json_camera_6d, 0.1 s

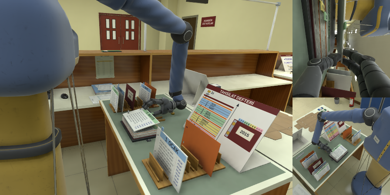R -2 72 1158, -92 10 -37, 4 -94 -33, 0, tips 0 -10 175, 15 10 177, -15 10 178. Base. Camera 1333, 3 -94 -33
{"arm": {"position": [-0.002, 0.072, 1.158], "rotation": [0.382, 0.319, -0.867, 0.035, -0.943, -0.331], "gripper": 0.000, "thumb": [0.000, -0.010, 0.175], "index": [0.015, 0.010, 0.177], "middle": [-0.015, 0.010, 0.178]}, "base": [0.000, 0.000, 0.000]}

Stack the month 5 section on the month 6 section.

{"arm": {"position": [-0.004, 0.075, 1.158], "rotation": [0.383, 0.321, -0.866, -0.020, -0.935, -0.355], "gripper": 0.000, "thumb": [0.000, -0.004, 0.173], "index": [0.015, 0.005, 0.175], "middle": [-0.015, 0.004, 0.176]}, "base": [0.000, 0.000, -0.001]}
